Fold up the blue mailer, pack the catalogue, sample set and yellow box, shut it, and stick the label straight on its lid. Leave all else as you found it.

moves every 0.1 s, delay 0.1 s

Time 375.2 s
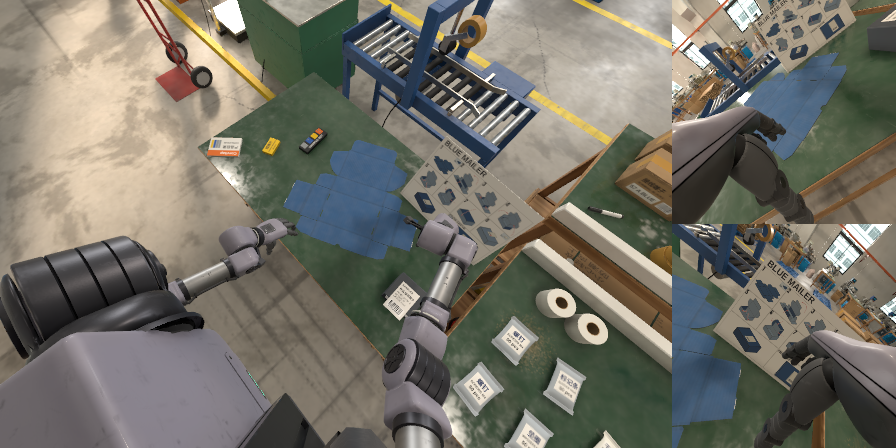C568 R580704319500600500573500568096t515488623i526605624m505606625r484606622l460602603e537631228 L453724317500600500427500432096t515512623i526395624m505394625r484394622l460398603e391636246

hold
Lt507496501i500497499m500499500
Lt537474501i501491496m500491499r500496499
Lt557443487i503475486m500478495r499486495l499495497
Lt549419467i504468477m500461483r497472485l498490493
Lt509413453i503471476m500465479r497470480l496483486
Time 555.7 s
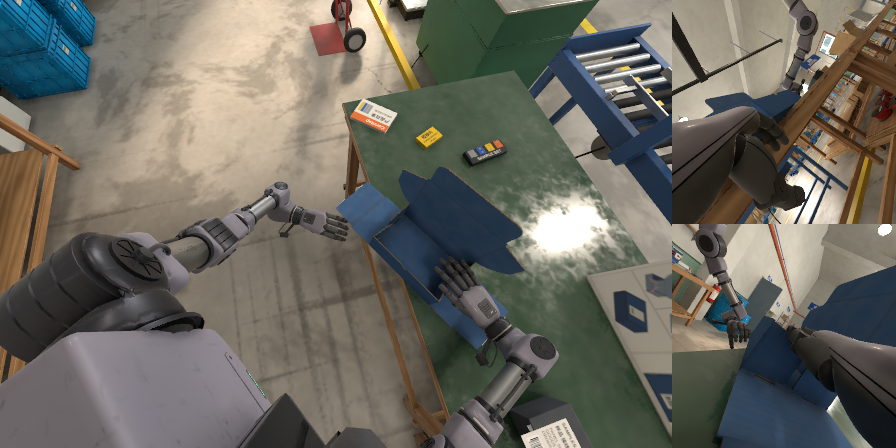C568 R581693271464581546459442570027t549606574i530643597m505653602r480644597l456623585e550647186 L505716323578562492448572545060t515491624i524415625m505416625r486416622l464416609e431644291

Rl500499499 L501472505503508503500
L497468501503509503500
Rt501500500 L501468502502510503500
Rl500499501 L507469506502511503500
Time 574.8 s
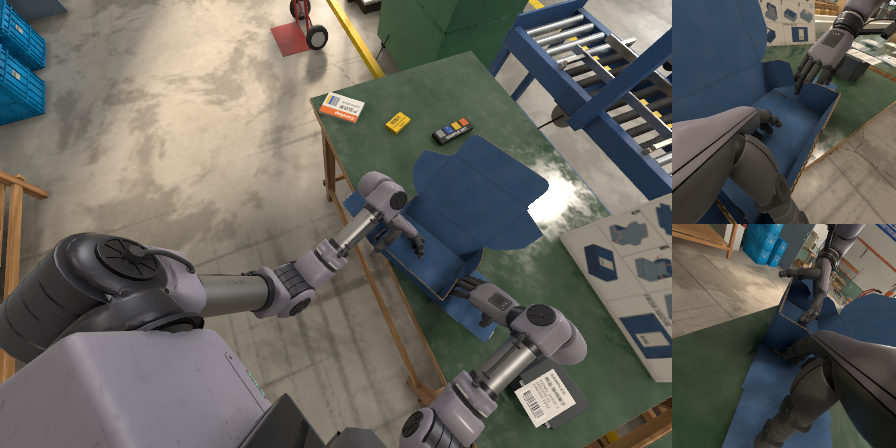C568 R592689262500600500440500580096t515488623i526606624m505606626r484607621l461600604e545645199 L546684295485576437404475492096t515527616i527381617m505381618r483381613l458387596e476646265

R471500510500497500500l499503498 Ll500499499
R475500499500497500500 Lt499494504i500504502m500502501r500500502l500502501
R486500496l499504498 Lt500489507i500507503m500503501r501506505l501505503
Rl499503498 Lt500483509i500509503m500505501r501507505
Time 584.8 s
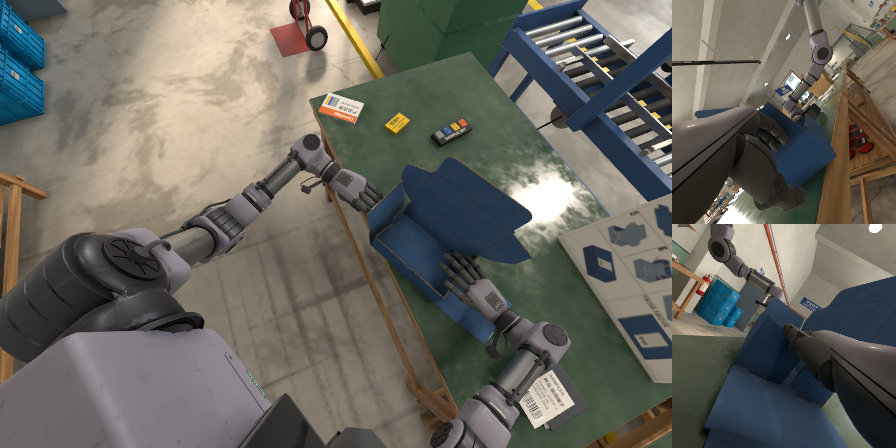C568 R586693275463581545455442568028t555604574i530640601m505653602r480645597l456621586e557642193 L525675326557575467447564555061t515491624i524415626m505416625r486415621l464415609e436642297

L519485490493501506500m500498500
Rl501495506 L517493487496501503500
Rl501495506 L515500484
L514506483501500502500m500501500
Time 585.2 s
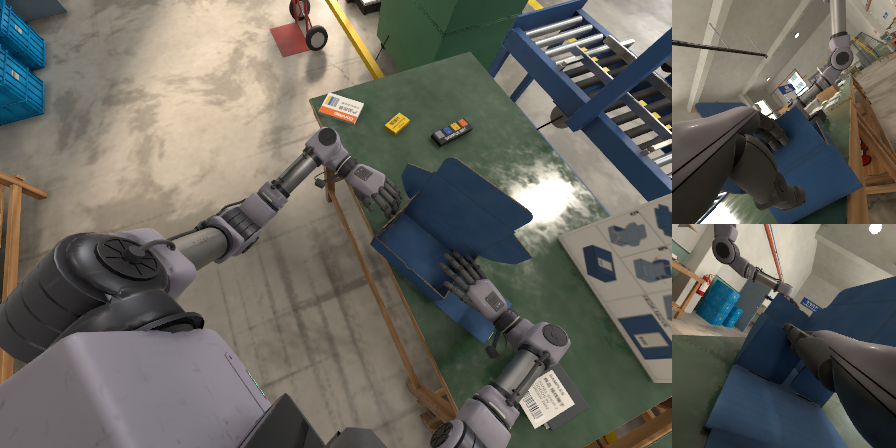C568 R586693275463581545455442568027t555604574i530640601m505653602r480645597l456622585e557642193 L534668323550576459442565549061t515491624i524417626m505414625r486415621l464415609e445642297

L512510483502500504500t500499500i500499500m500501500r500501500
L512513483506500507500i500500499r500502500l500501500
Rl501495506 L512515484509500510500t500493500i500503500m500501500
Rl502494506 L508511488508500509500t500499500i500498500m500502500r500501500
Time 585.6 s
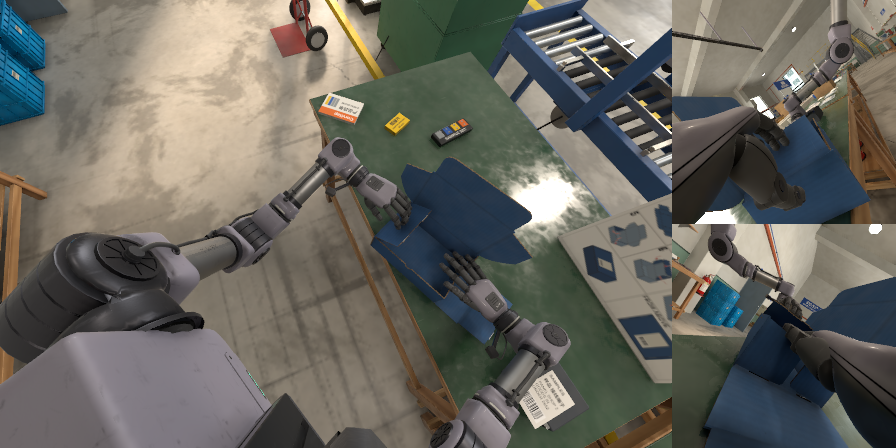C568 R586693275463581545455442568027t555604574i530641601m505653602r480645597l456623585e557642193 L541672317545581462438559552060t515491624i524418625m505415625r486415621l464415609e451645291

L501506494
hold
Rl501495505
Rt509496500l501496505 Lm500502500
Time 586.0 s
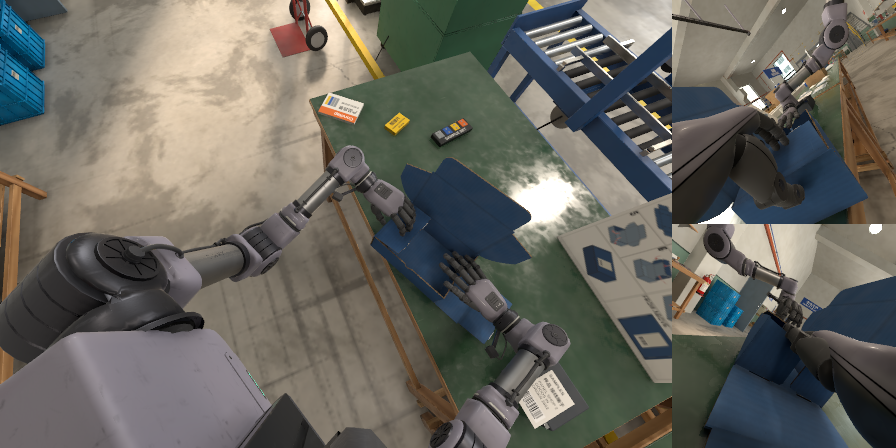C568 R586693275463581545455442568027t554604574i530641601m505653602r480645597l456621586e557642193 L543674314539586468434550556059t515489624i524417625m505415625r486416621l464416609e456646287

hold
Lm500503500
Rt508496501
R493514494
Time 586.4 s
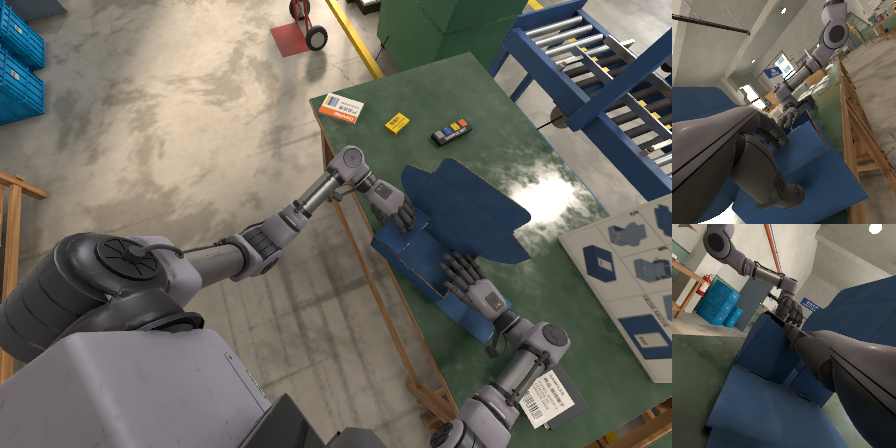C568 R586693275463581545455442568027t554604574i530641600m505653602r480645597l456622585e557642193 L543674314539586468434550556059t515490624i524416625m505415625r486416621l464416609e456646287

R493510493497500500500t507496501 Lm500503500
R493506493t507497501 Lm500504500
R494503494497500501500t509496500
R495501496t507497500 L499505498502500504500t500497500i500503500r500503500l501503500
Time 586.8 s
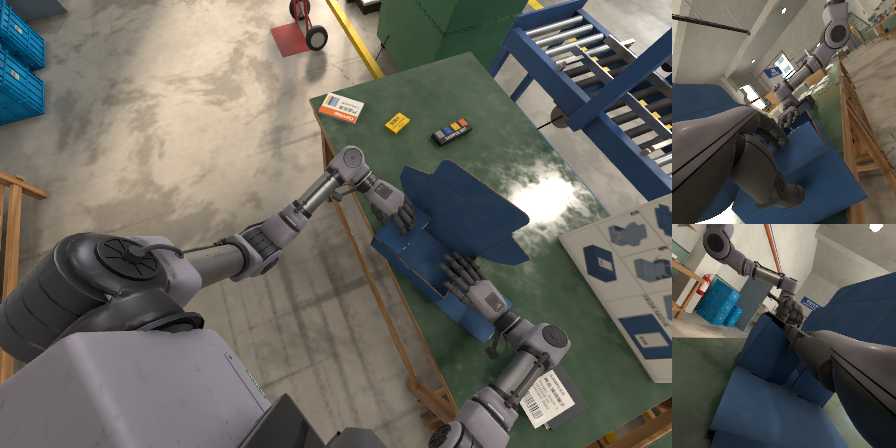C568 R586692274463582544455443569028t554604575i530641600m505653602r480645597l456621587e556643192 L543674314539586468434550556059t515490624i524416625m505416625r486416621l464416609e456646287

L501512497508500510500i500502500m500501500r500504500
Rt505498500l501497503 L502516496513500515500t500487499i500507500m500504500r500505500l501505500
Rt503499500 L501517497515500517500t501481497i499510499m500506499r500504500l501504500
Rt501500500l501498502 L499517500511501517500t500490499i500505500m500504500
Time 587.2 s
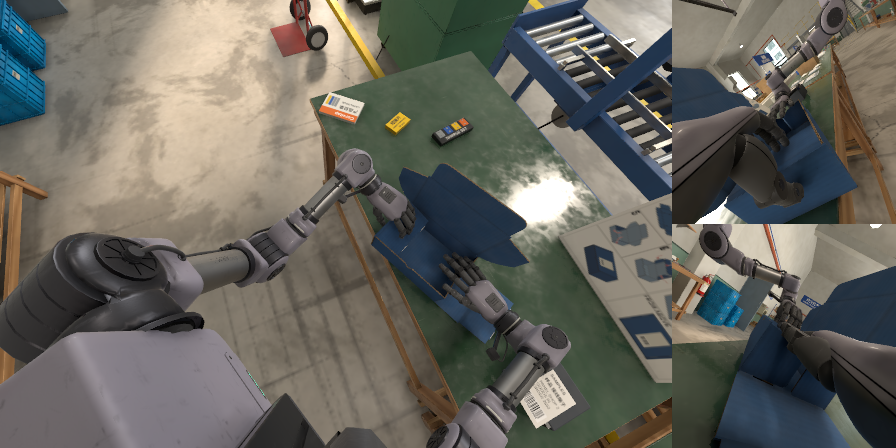C568 R585692273462582543455443569030t560602575i530641600m505653602r480645597l457619589e556643192 L543678314527593477429536560052t515485624i524420625m505417625r486420621l465420609e462647282

Rt499500499l500499501 L497517502502503516500t500497500i500504500m500504500r500504500l501504500
Rt498501500l501500500 L495516503493504514500t500498500i500505500m500505500r500505500l501504500
Rt498501500l500501499 L494515504486505513500t500498500i500504500m500504500r500501500l501505500
Rt497501500l500501499 L493512504487504511500t500497500i500503500m500503500r500501500l501505500
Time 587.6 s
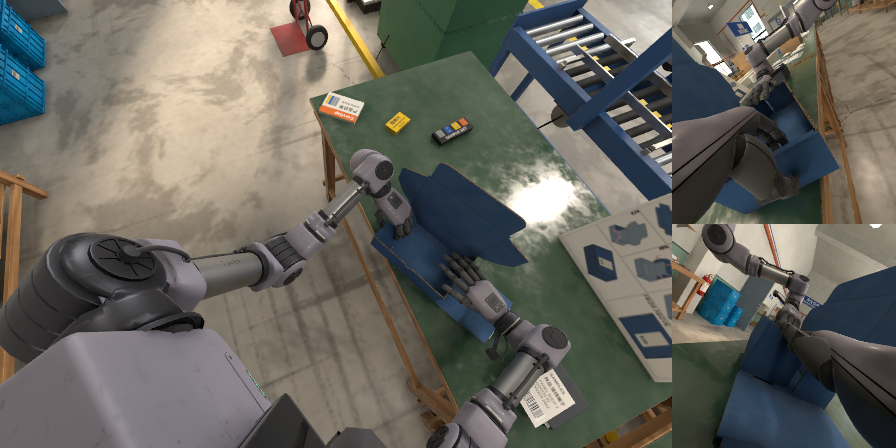C568 R585692273462582543455443569030t560602574i530641600m505653602r480645597l457619589e555643192 L542685315504598480425516564038t515477624i523425625m505423625r487424621l466425609e471644282

Rt496501500l500502498 L496504503493502506500t500496500i500503500m500503500r500501500l500500499
Rt496501500l500502498 L498500500t500495499i500504499m500503500l500500499
Rt497501500l500502498 L498498500t501494499i500505499m500504500r500501500l500501500
Rl500501498 L499497501t501493499i500506499m500504500r500501500
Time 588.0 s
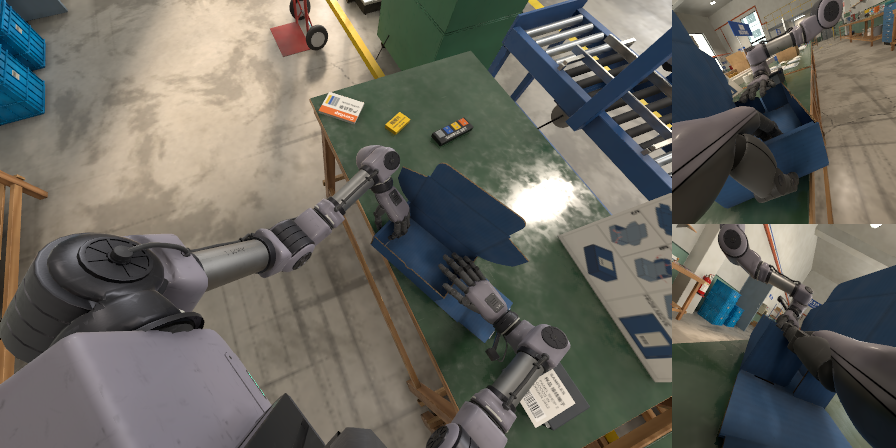C568 R585692273462582542455444569028t556603574i530641600m505653602r480645597l456621586e555643192 L540687315494594468426517565030t515473623i523429625m505427625r487425622l466426609e476639288

Rl500501499 L499496501t501493499i500506499m500504499r500501500
Rt499501500 L499495501t500492498i500506499m500505499r500502500l500501500
L500495501t500492498i499507499m500505499
Rt498501500l500499501 L500496500t500491498i499508499m500505499r500502500l500501500
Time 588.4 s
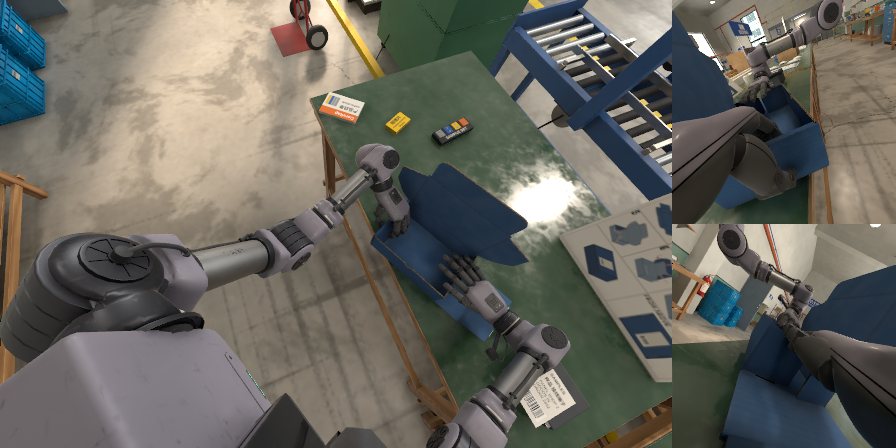C568 R585692273462582542456444570028t555604574i530641600m505653602r480645597l456623584e556643192 L539686315493595468426517565022t516468623i522432625m505430625r487426622l467428609e475640288

Rt496501501 L500497500t501490497r500502500l500501500
Lt501488497i499509498m500505499r500502500l500501500
Rt497500501 Lt502486496i499510498m500506499r500502500l500501500
Lt502485495i499510497r500502500
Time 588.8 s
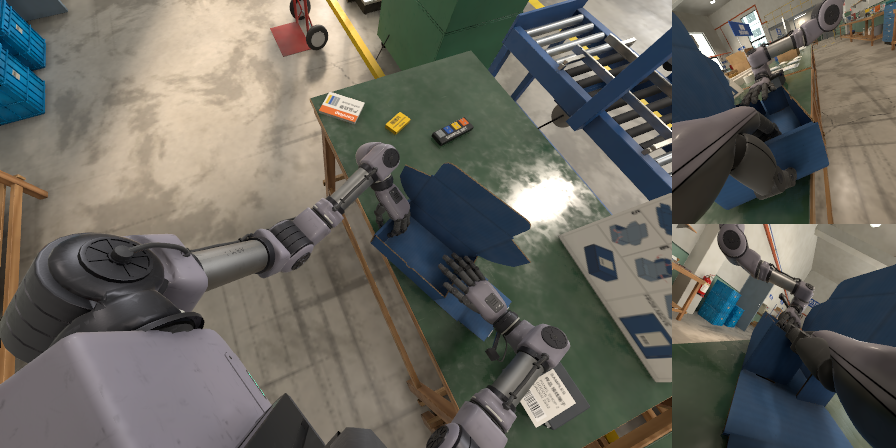C568 R585692273462582542455444569027t553605574i530641600m505653602r480645597l456622585e556643192 L539684315493595468426517565020t515468623i522433625m505431625r487429621l467429609e475640288

Lt502484495i499511497m500507498r500502500l500501500
Rt497501500 Lt502482494i499512497r500503499l500501500
Rt497501500 Lt502481493i499513496m500508497l500501500
Lt502480493l500501500
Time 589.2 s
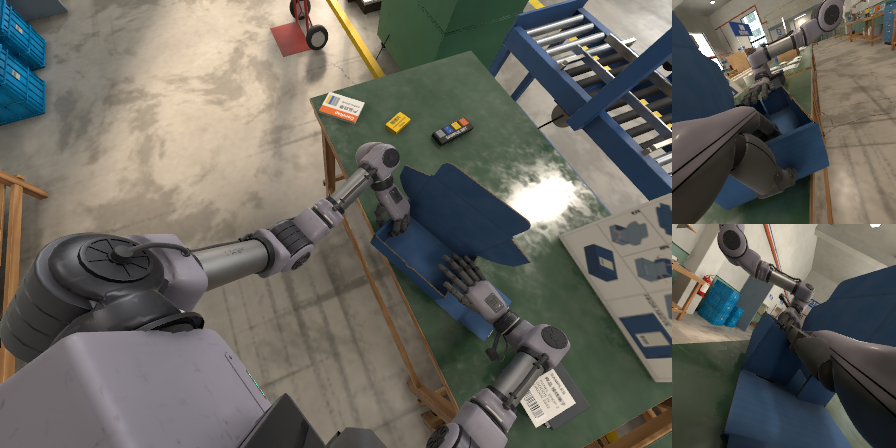C568 R585692273462582542455444569027t552605575i530641600m505653602r480645597l456622585e556643192 L539684315493595468426517565020t515467623i522434625m505432625r487431621l467430609e475640288

L501500501t502478492i499514496r500502500l500501500
L503499502
Lt503476490i499515495m500509497l500501500
hold
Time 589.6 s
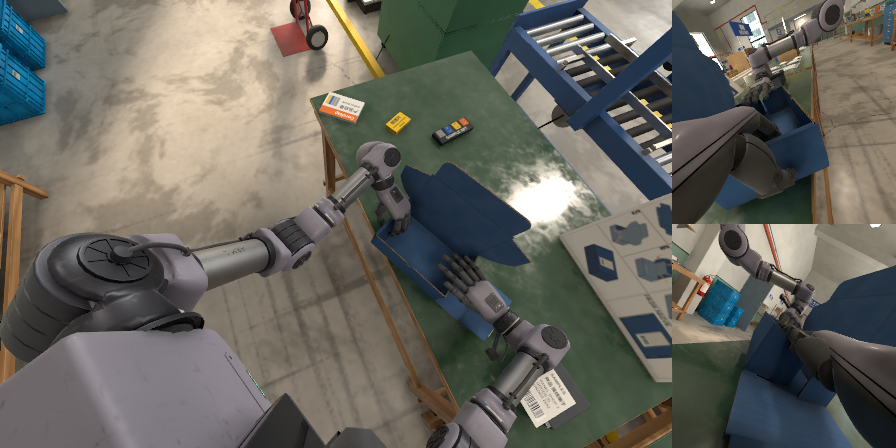C568 R585692273462582542455444569027t550605575i530641600m505653602r480645597l456622585e556643192 L540684316493595468426517565019t515467623i522434625m505432625r487431622l467430609e476639289

Rt498501499 Lt504474489i499516495r500503499l500502500
hold
Lt504473488i499517494m500509497
Lt504472488m500510497
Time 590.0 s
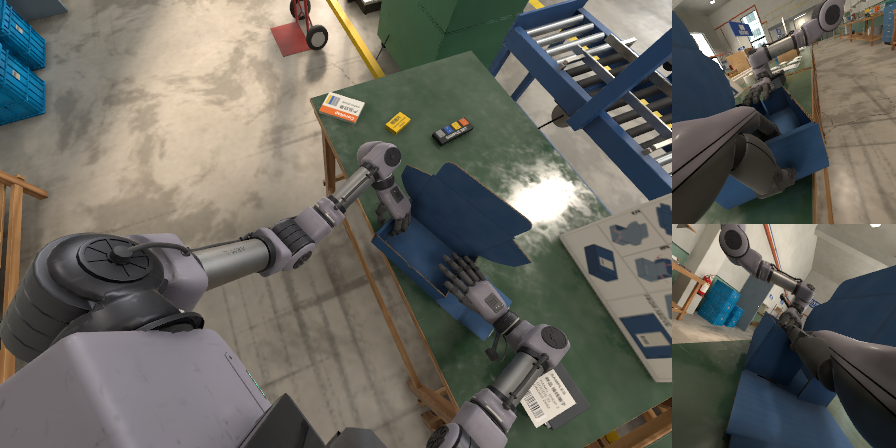C568 R585693273462582542455444570026t549606574i530641600m505653602r480645597l456622585e556643192 L540684316493595468426517565018t515467623i522435625m505433625r487431621l467431609e476639289

Lt504471487i499517494
hold
Lt505469485i498519493m500511496r500503500l500502500
Rt500500501
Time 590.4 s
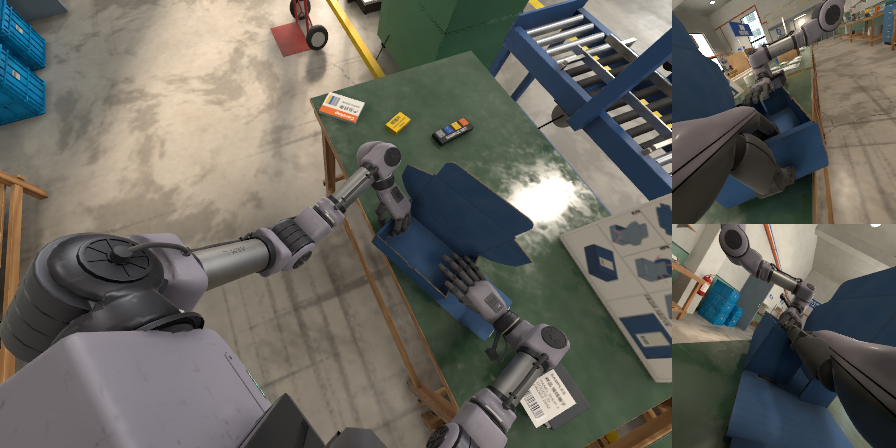C568 R585693273462582542455444570026t549606574i530641600m505653602r480645597l456622585e556643192 L540684316493595468426517565016t515466623i522436625m505434625r487433621l468432609e476639289

Lt505467484i498520493l499502500
hold
Rt501499500 Lr500503500l500502500
Rt502499500 Lr500504499
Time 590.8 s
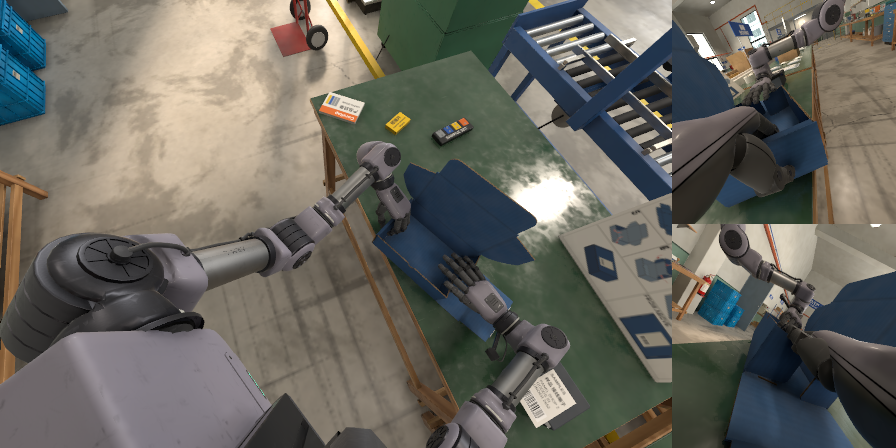C568 R585692273462582542455444569026t550606574i530641600m505653602r480645597l456622585e556643192 L540684316494595468426517565011t515463622i522438625m505437624r488435621l468434609e476639289

hold
Rt500500501
hold
Ll500502500
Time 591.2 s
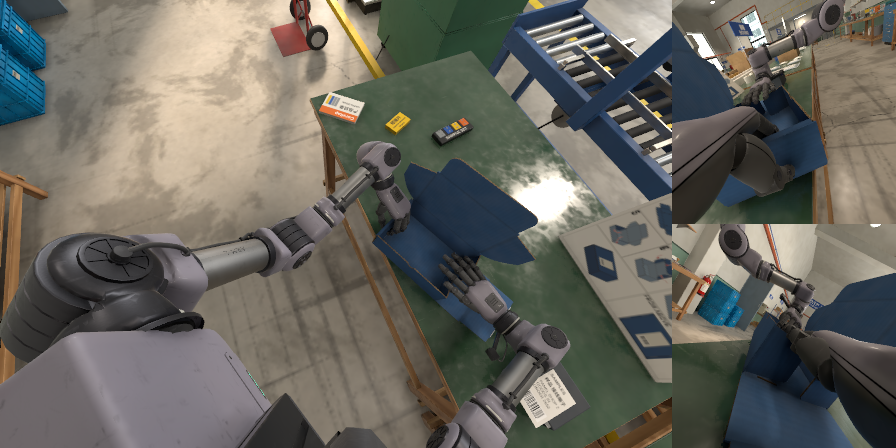C568 R585692273462582542455444570027t551605575i530641600m505653602r480645597l456622585e556643192 L540684316493595468426517565009t515463622i522439624m505438624r488437621l468435609e476639289

Rt502499499
L500502500t505475488i499513495m500505499r500501500l499501500
Rt503499499i500501499 L501507499t504482493i499509497m500502500l499501500
Rt501500500 L501511499t503488496i500506498m500501500r500500501l499500500
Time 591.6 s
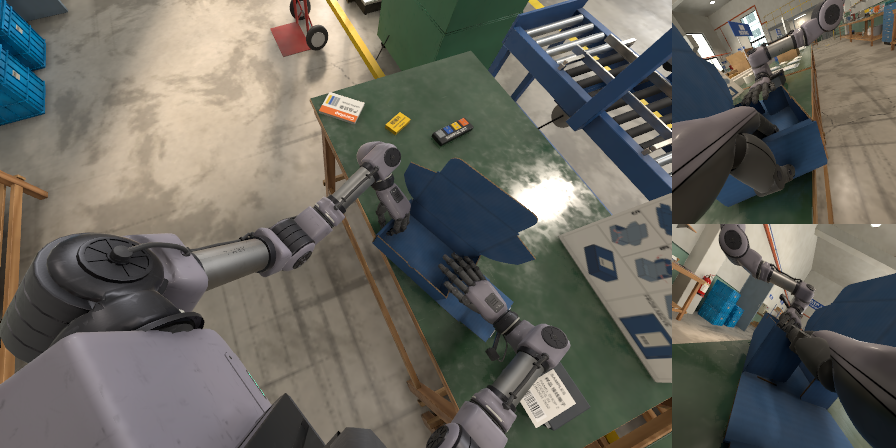C568 R585692273462582542455444570027t551605574i530641600m505653602r480645597l456622585e556643192 L540685316493595468426517565009t515463622i522439624m505438624r488437621l468436609e476639289

L500512499t503492497i500504499m500499500r500499501l499500500
Rt498501500i500501498 L499511500t502494498i500502499l500501500
L499509499t501496499r500501500
Lt499498500i500503499l500501500
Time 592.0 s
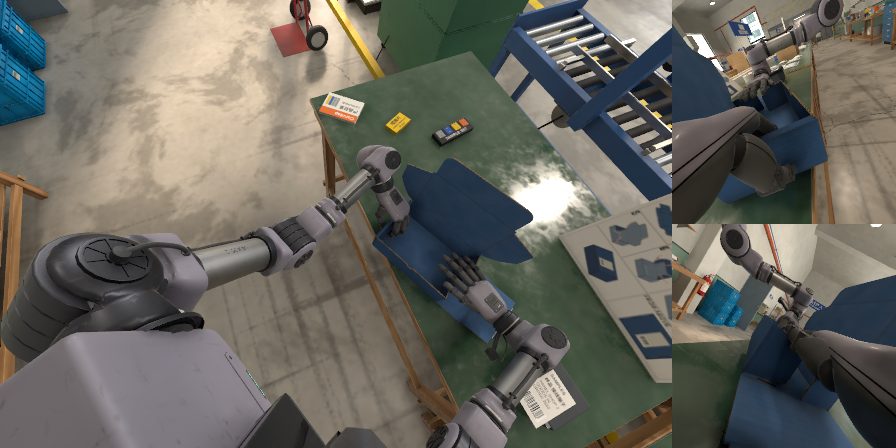C568 R585692273462582542455444569027t552605574i530642599m505653602r480645597l456622585e555643192 L541688316494595468426517566011t517463622i522438625m505436625r488436622l468435609e477639289

Ri500500499 Lt499499500i500502500
Lt498499500i500501500m500500501
Rt499500501i500501499 Lm500501500
Ri501504495
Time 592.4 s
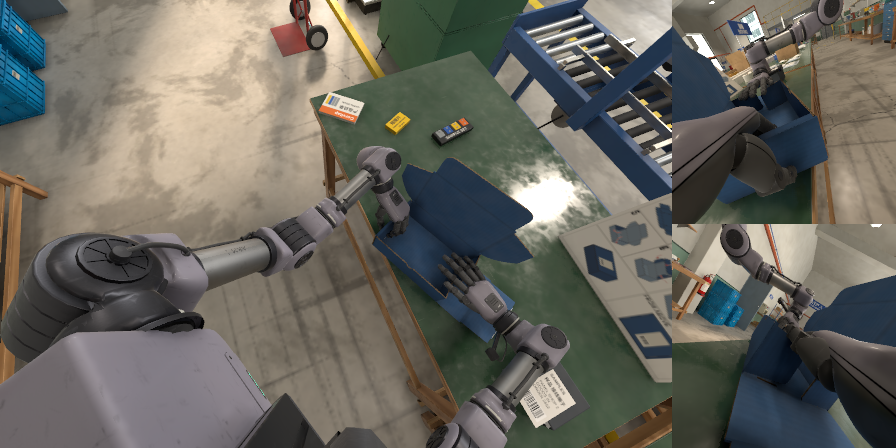C568 R585692273462582542455444569025t551606574i530639602m505653602r480645597l456622585e555643192 L541689316494595469426517566013t516465623i522438625m505437625r488437622l468436609e477639289

Rt500499501 L498502499t500490497i500505499m500503499
Rt501499500 L498499499t502478491i499511497m500506498r500502499
L498496499t504467483i499517493m500509496r500504499l500502500
L499494500t505467483
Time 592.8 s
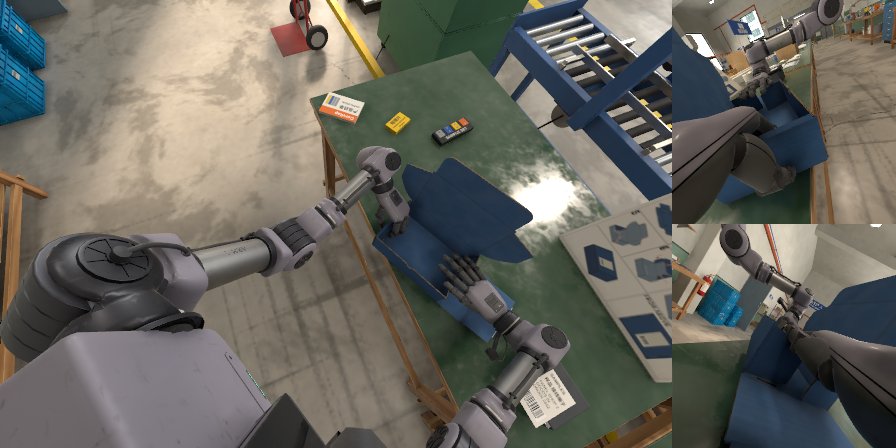C568 R585692273462582542455444569027t551605575i530640601m505653602r480645597l456622585e555643192 L540689316494595469426517566010t515464623i522439625m505438625r488437621l468436609e477639289

Rt501500500 L500493500i499517493m500509496
Rt501500500 L501492500m500506498r500504499l500502500
Rt501500500l500499501 L501493501i499514495l500503500
L501495501t504469484l500503499
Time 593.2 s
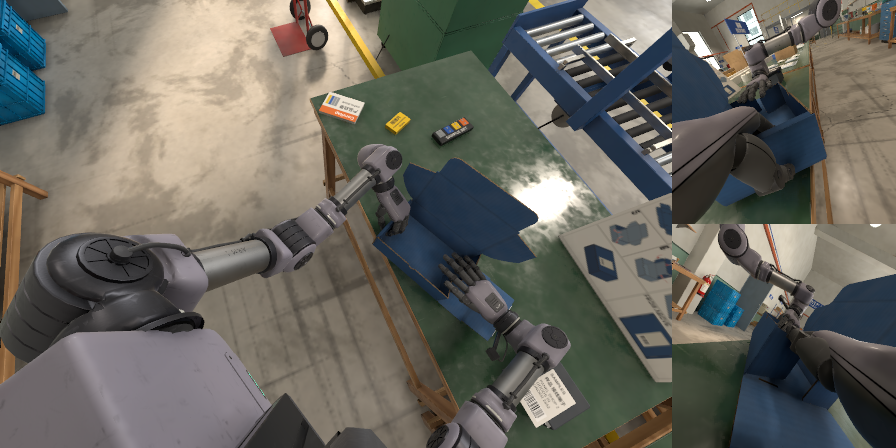C568 R585692273462582542456444570026t550605574i530640601m505653602r480645597l456622585e556643192 L540686315492595470427515567005t515462622i521442624m505442624r488442621l469437609e477639288

Ll500503499
Rl500500499 Lr500502500l499502500
Ll499499500
Rl500501499 Lm500504498l499500500
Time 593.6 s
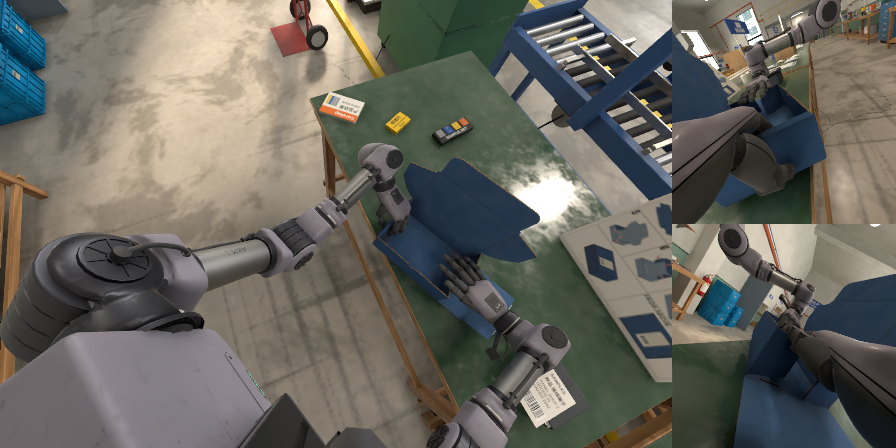C568 R585692273462582542456444570026t549606574i530640601m505653602r480645597l456621586e556643192 L540685315492595470427515567005t515462622i521442624m505442624r488442621l469439609e477639288

Lr500503499l499501500
L501501501t503474488i499511496m500502499l499500500
L500505502t502481492i500507497m500500499r500501500l499500500
L500508502499498499500t501486495i500504499m500499501l499500500
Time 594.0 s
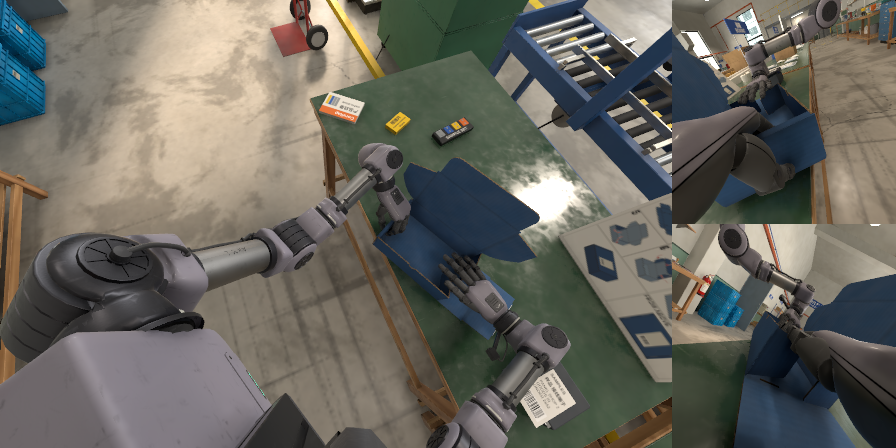C568 R585692273462582542456444570026t549606574i530640601m505653602r480645597l456622585e556643192 L540686316492595470427515567005t515462623i521442624m505442624r488443621l469438609e477639288

L500509501501499501500t501489496i500503499m500498501l498500500
L500508499502500503500t501491497i500502499l498500500
L501508498503500504500t500493498i500502499l498499500
Rt502499500 L501507498503501503500t500495498m500501499
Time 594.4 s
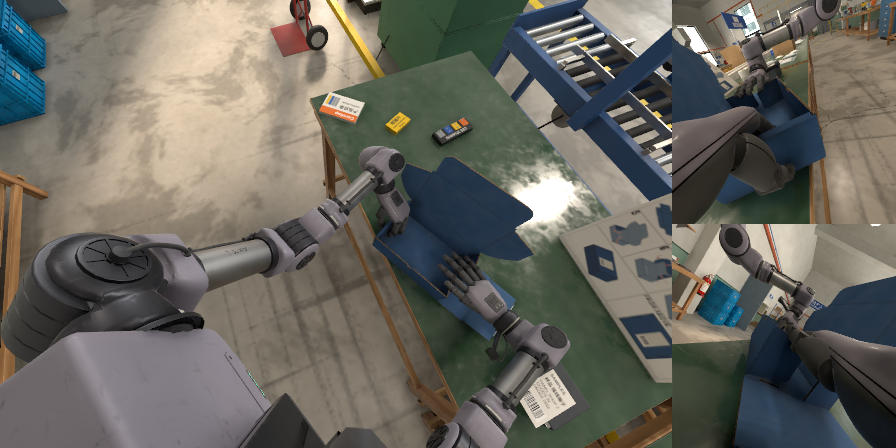C568 R585692273462582542455444570026t550606574i530640601m505653602r480645597l456622585e556643192 L540689316490595472427512567007t516462623i522441624m505439625r488441622l469437609e478638288

Lt499496499i500502500
Lt499497499i500501500r500502499
Rt501500500l500500501 L499505498m500499500l500499500
Lt499495499m500500501
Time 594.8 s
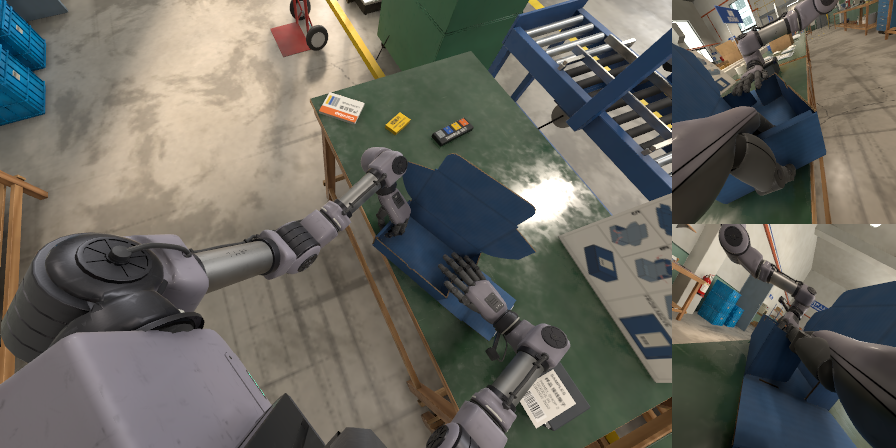C568 R585692273462582542455444570026t550605574i530640601m505653602r480645597l456622585e556643192 L540690316489596475427509568008t516463623i522440625m505440624r488442621l468436609e479638287

L499506498499500502500r500501500
Rl500499501 L499508498500500503500t499496499m500501500
L499509497
hold
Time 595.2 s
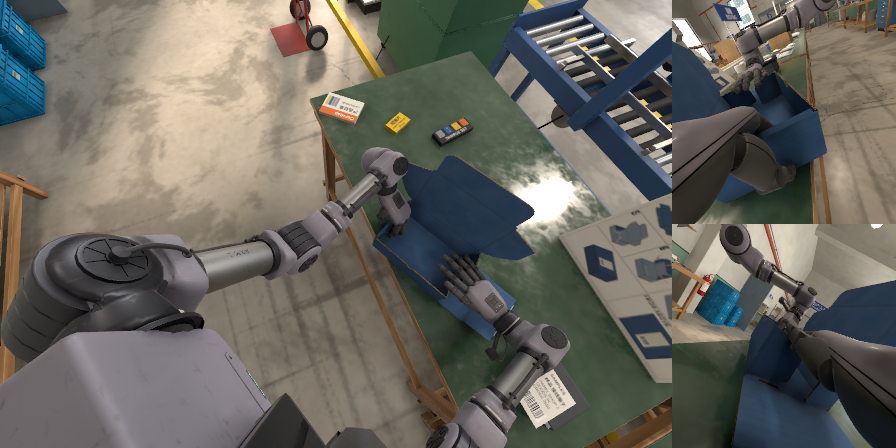C568 R585692273462582543455444569026t550605574i530640601m505653602r480645597l456623585e555643191 L541690317488596476427508568008t516463623i522440625m505440625r488441621l468435609e479638287

Rl500499501 Lt500495499i500503499
Rl500500499
Rl500500499
hold
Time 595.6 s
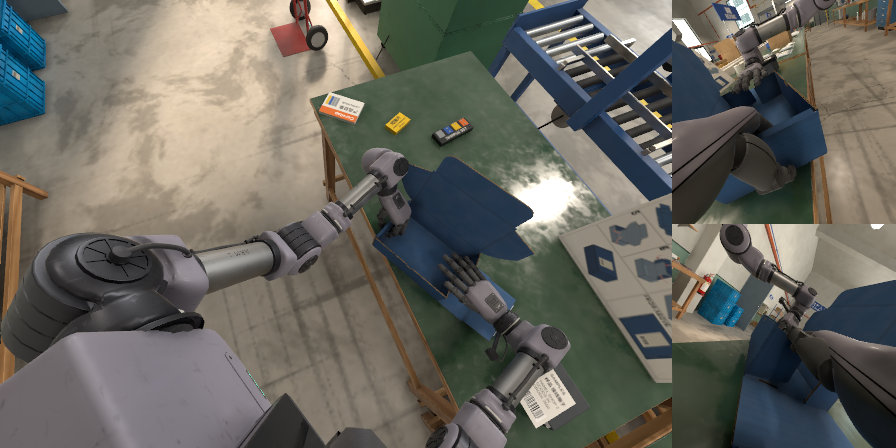C568 R585692273463582543455443569026t550605574i530640601m505653602r480645597l456621587e555643191 L541691316488597477428508568008t516464624i521441624m505440624r488442621l468435609e480638286

Rl500500498
Rl500501498 L497508498
Rl500501498 L497510498
Rl500501497 L497511497
Rl500502496 L497511497r500499500
Rl499502495
Rl499503494 Li500501500
Rl499502495 Lr500498501
Rl499503494
Rl499503493
Rl499503493 L497510497496499503500
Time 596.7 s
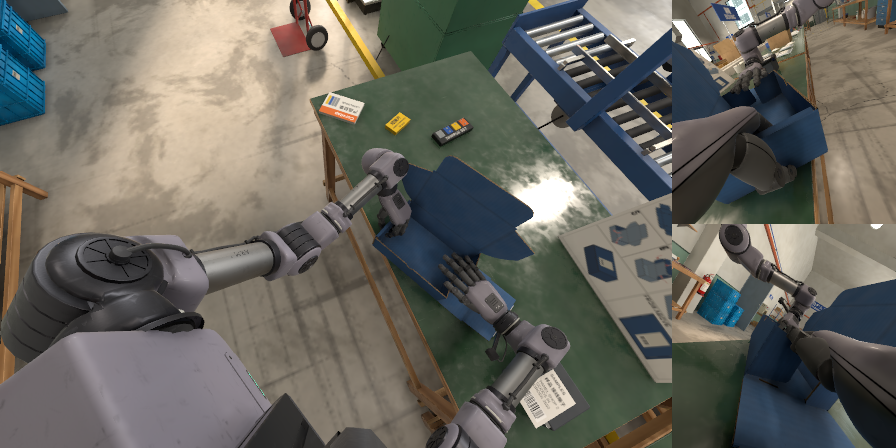C568 R585692273463582543455443569026t550606574i530640601m505653602r480645597l455624583e555643191 L541691317489597478428508569008t516464624i521441625m505441624r488442620l468435609e479638286

Rl499503494 L496508498492498503500
Rl499503493 L496506499488497502500
Rl499503493 L496506500486496501500
Rl500501496 L495506500487496502500
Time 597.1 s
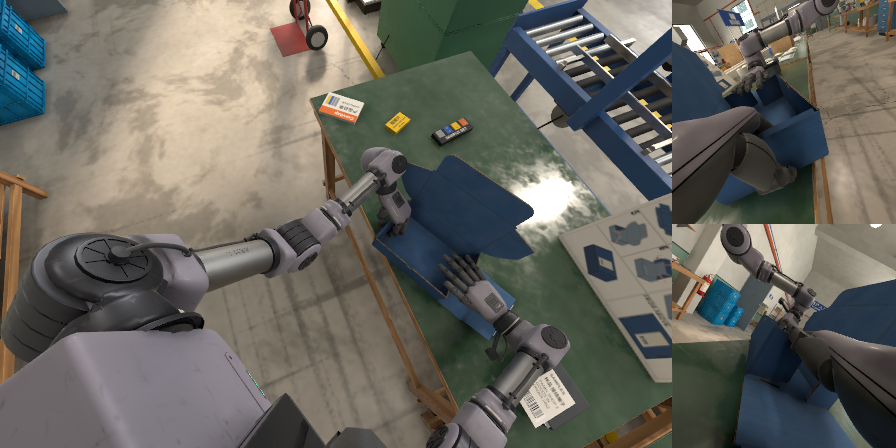C568 R585692273462582542455444570026t550606574i530640601m505653602r480645597l455626579e555643192 L541690316490596472427513568010t516466624i521442624m505441624r488441621l468435609e479638288

Rt502499500l501498503 L494507501489496503500
Rl501497505
L494508499
hold
